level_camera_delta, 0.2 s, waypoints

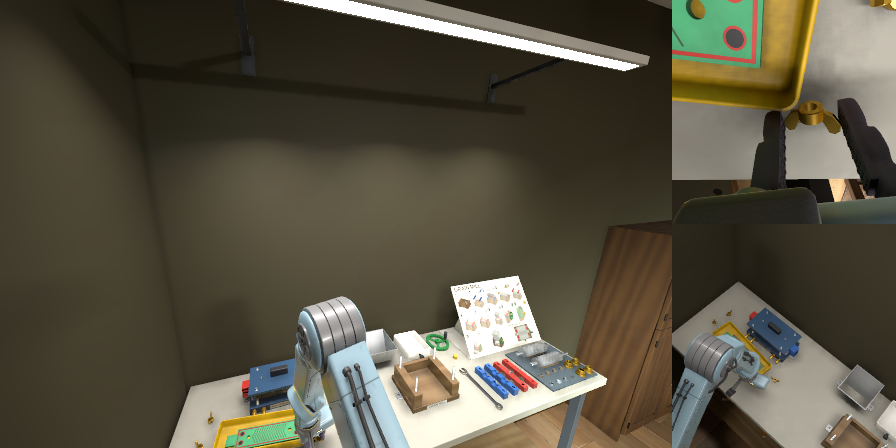R -78 745 499, -2 99 12, 87 -5 50, 36. Base. Camera 773, 0 21 98, 100 0 0

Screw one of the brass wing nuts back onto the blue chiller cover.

R501487500500500500495
